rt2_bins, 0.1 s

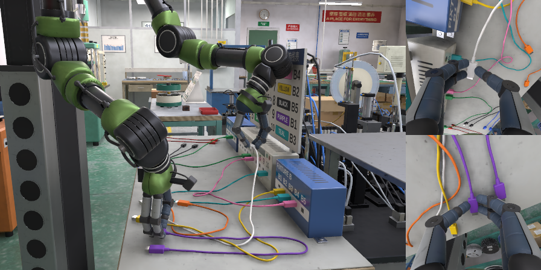R 315 -317 25, 0 0 -100, -18 -98 0, 11, tips 0 -14 144, 12 13 146, -12 14 146. L 504 -30 152, -1 -1 -100, -90 -44 1, 10, tips 0 11 144, 12 -16 147, -12 -18 145. Base. Camera 497 -982 383, -13 97 -22, 99 13 0

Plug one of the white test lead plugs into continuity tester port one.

0 132 140 135 128 128 119 255 128 127 129 128 128 128 128 128 128 128 128 128 128 128 128 255 128 128 128 128 128 128 128 128 128 128 128 128
